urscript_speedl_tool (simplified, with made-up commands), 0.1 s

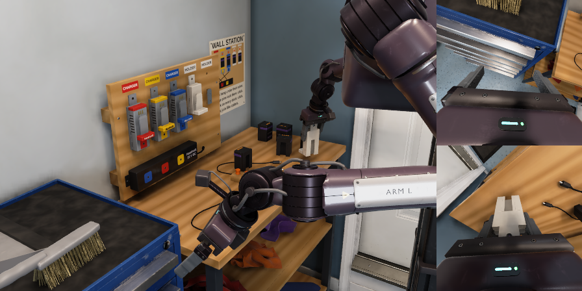R 344 614 1592, -11 97 24, -90 0 -43, 58. L -59 501 701, -60 76 23, 34 -1 94, 110. Base. Camera 719, -1 37 93, 100 3 0

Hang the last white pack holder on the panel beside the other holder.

right: speedl(in_tool([0.008, 0.015, -0.001, 0.19, 0.01, 0.66]), a=5)
right: rq_move(144)
left: speedl(in_tool([0.000, 0.000, 0.000, 0.00, 0.00, 0.00]), a=5)
left: rq_move(0)
set_base([0.000, 0.000, 0.00])
